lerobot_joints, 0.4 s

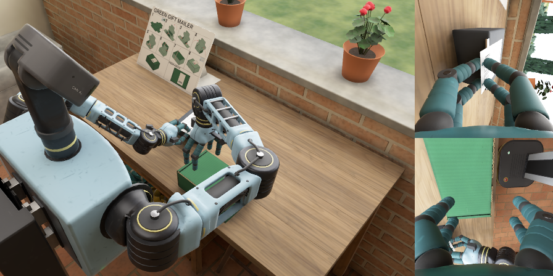R joints 82 9 -88 79 -93 91 70, 455 23 198, -10 0 -99, -99 1 10, 85, tips 19 -51 131, 19 51 131, -19 51 131, -19 -51 131. L joints 58 49 -104 96 -20 -57 -65, 584 255 79, 90 12 -42, 42 5 91, 0, tips 19 7 132, 19 -8 132, -19 -8 132, -19 7 132. Torso joints 800. Base. Camera -116 -549 1045, 52 50 -69, 69 -72 0
{"right_j1.pos": 81.5, "right_j2.pos": 9.4, "right_j3.pos": -88.1, "right_j4.pos": 78.9, "right_j5.pos": -92.9, "right_j6.pos": 90.8, "right_j7.pos": 70.1, "right_grip.pos": 77, "right_thumb_x.pos": 18.7, "right_thumb_y.pos": -50.8, "right_thumb_z.pos": 130.8, "right_index_x.pos": 18.6, "right_index_y.pos": 50.8, "right_index_z.pos": 131.0, "right_middle_x.pos": -18.6, "right_middle_y.pos": 51.1, "right_middle_z.pos": 131.0, "right_ring_x.pos": -18.6, "right_ring_y.pos": -51.1, "right_ring_z.pos": 130.9, "left_j1.pos": 57.5, "left_j2.pos": 48.9, "left_j3.pos": -104.1, "left_j4.pos": 95.6, "left_j5.pos": -19.9, "left_j6.pos": -57.3, "left_j7.pos": -64.6, "left_grip.pos": 0, "left_thumb_x.pos": 18.7, "left_thumb_y.pos": 6.9, "left_thumb_z.pos": 132.0, "left_index_x.pos": 18.6, "left_index_y.pos": -8.3, "left_index_z.pos": 132.2, "left_middle_x.pos": -18.6, "left_middle_y.pos": -8.3, "left_middle_z.pos": 131.9, "left_ring_x.pos": -18.6, "left_ring_y.pos": 7.4, "left_ring_z.pos": 131.7, "t1.pos": 800.0, "forward.pos": 0.0, "left.pos": 0.0, "turn_left.pos": 0.0}

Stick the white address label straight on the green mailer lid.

{"right_j1.pos": 81.5, "right_j2.pos": 9.4, "right_j3.pos": -88.2, "right_j4.pos": 78.9, "right_j5.pos": -92.9, "right_j6.pos": 90.8, "right_j7.pos": 70.1, "right_grip.pos": 77, "right_thumb_x.pos": 18.7, "right_thumb_y.pos": -50.4, "right_thumb_z.pos": 131.2, "right_index_x.pos": 18.6, "right_index_y.pos": 51.2, "right_index_z.pos": 131.1, "right_middle_x.pos": -18.6, "right_middle_y.pos": 51.2, "right_middle_z.pos": 131.2, "right_ring_x.pos": -18.6, "right_ring_y.pos": -51.2, "right_ring_z.pos": 130.9, "left_j1.pos": 57.6, "left_j2.pos": 48.9, "left_j3.pos": -104.1, "left_j4.pos": 95.5, "left_j5.pos": -19.9, "left_j6.pos": -57.2, "left_j7.pos": -64.6, "left_grip.pos": 0, "left_thumb_x.pos": 18.7, "left_thumb_y.pos": -5.4, "left_thumb_z.pos": 125.8, "left_index_x.pos": 18.6, "left_index_y.pos": 9.0, "left_index_z.pos": 122.8, "left_middle_x.pos": -18.6, "left_middle_y.pos": 7.9, "left_middle_z.pos": 123.0, "left_ring_x.pos": -18.6, "left_ring_y.pos": -9.9, "left_ring_z.pos": 122.5, "t1.pos": 800.0, "forward.pos": 0.0, "left.pos": 0.1, "turn_left.pos": 0.0}
